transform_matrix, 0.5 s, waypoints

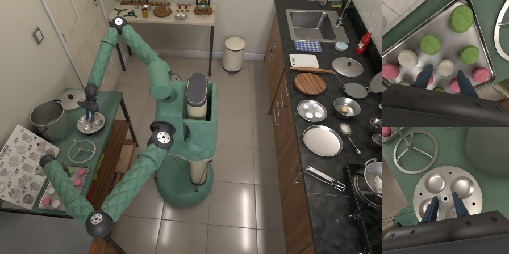R 635 -14 855, 20 46 -87, 91 -41 0, 34. L 660 436 825, 0 0 -100, -71 -71 0, 58. Base. Camera -198 1069 2274, 7 -60 -80, -100 -9 -2
right matrix: 0.351 0.914 0.205 0.635 0.791 -0.406 0.457 -0.014 0.501 0.002 -0.866 0.855; gripper: 0.034
left matrix: 0.709 -0.706 0.000 0.660 -0.706 -0.709 0.001 0.436 -0.001 0.000 -1.000 0.825; gripper: 0.058
base: 0.000 0.000 0.000

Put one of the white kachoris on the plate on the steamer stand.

right matrix: 0.345 0.917 0.199 0.634 0.795 -0.399 0.457 -0.010 0.499 0.000 -0.867 0.837
left matrix: 0.709 -0.706 -0.001 0.660 -0.706 -0.709 0.001 0.436 -0.001 0.000 -1.000 0.825
